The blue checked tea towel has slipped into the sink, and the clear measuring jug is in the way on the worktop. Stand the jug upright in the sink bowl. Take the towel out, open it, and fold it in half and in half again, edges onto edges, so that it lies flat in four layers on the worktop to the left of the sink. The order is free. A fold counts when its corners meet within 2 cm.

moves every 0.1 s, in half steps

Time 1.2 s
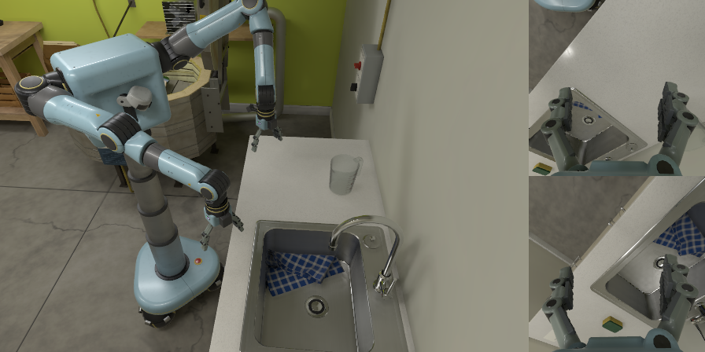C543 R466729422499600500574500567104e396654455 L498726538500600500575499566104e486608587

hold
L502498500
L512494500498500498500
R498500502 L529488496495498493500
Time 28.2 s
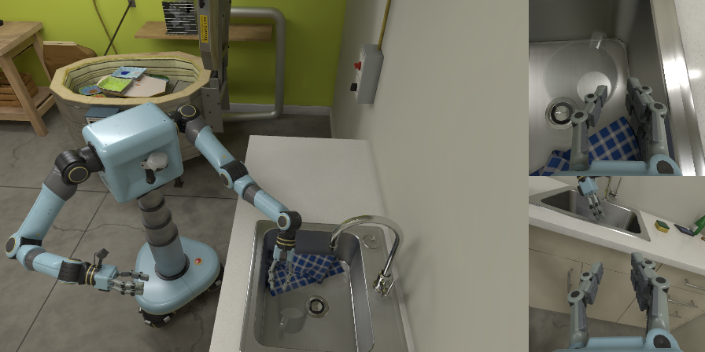C543 R401764401598518494500467406039e278773442 L512782415486579440402495517029e467741508

L502500567533486511504
L504500569533486509500
L502506571533486507500
L502514571533486507500
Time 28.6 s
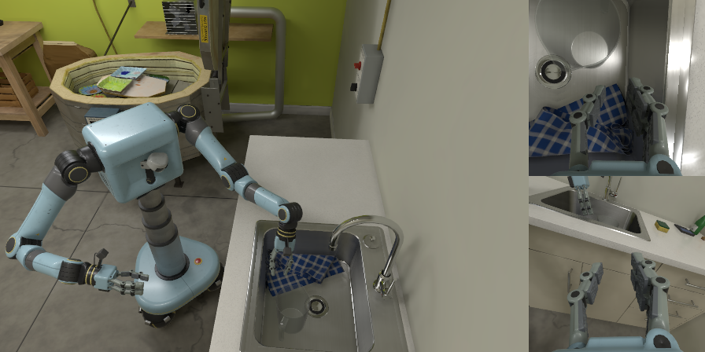C543 R401764401598518494500467406039e277773442 L513783430486590459401487504031e467746510

L500524569534486505500
L499534564534486505500
L497544564534486505500
L498552566534484503500
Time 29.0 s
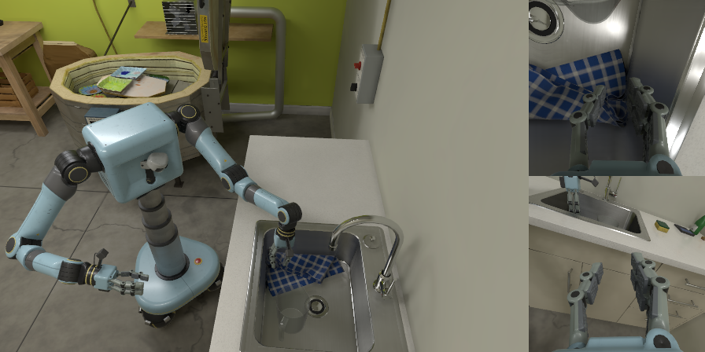C543 R401764401598518494500467406039e277773442 L513792443486597481402484490031e467750512

L498558568534484501500
L496560568535486499500
L496548556527488498500
L498524530
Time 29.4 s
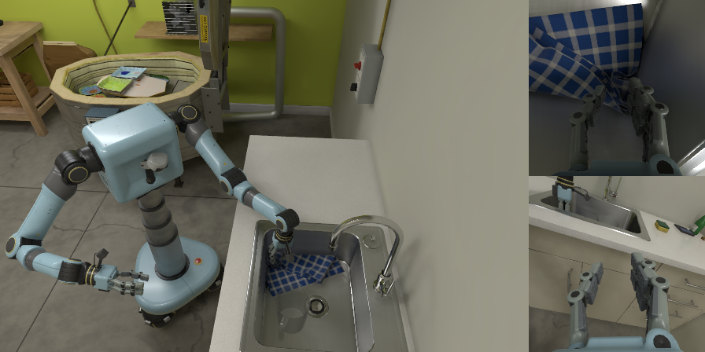C543 R401764401598518494500467406039e277773442 L512803456488599500403488477031e465756514

L501506508504498501500
L500498500
hold
L498510500
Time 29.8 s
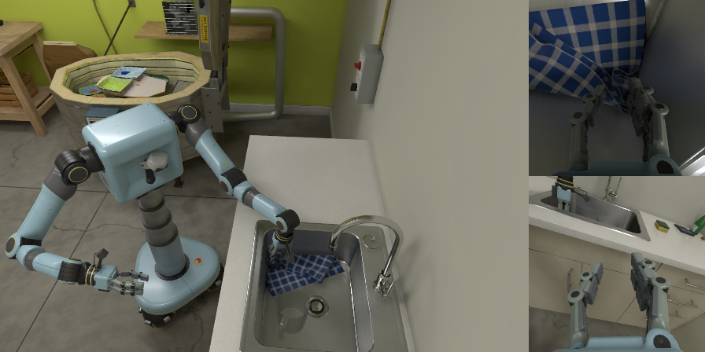C543 R401764401598518494500467406039e277773442 L512803456487599501404488476031e465756514

L498532498
L496548497
L496548497
L496542497
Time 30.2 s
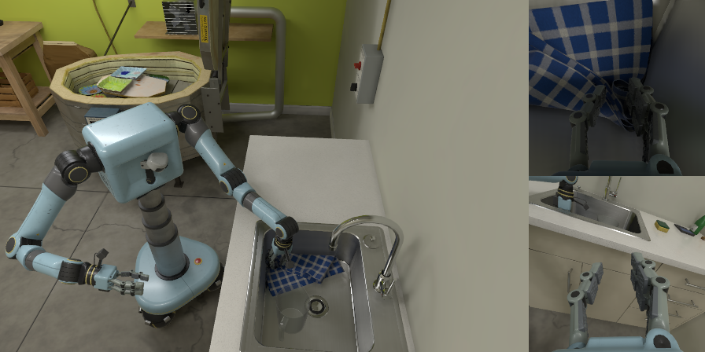C543 R401764401598518494500467406039e277773442 L512813456487599501404488476031e465757514

L498536498
L500532500
L500528500
L500522502
